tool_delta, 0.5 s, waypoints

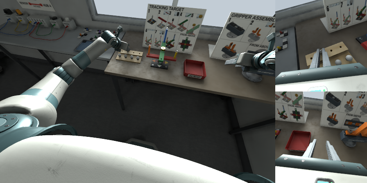R 537 410 450, 20 71 68, 96 0 -29, 44. L -80 523 746, 33 70 64, 88 0 -47, 11. Base. Camera 567, 0 84 54, 100 0 0

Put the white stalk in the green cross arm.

R500500500 L530541446495500505489 B500500500
